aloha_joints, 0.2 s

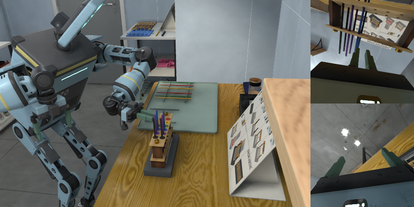R joints 141 74 -86 129 -73 103 -108, 379 -330 232, 0 0 -100, 25 97 0, 110. L joints 126 6 -116 105 3 -98 117, 605 -13 182, 100 1 -5, -1 100 -1, 18. Torso joints 321. Base. Camera 1217 -954 804, -48 76 -45, 86 51 -5
[2.192, 0.111, -2.026, 1.839, 0.049, -1.706, 2.038, 0.16, 2.452, 1.292, -1.503, 2.249, -1.270, 1.795, -1.892, 1.00, 0.321, 0.000, 0.000, 0.000]

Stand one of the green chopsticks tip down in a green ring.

[2.228, 0.269, -1.967, 2.005, 0.175, -1.682, 2.006, 0.16, 2.453, 1.291, -1.503, 2.249, -1.270, 1.795, -1.891, 1.00, 0.321, 0.000, 0.000, 0.000]
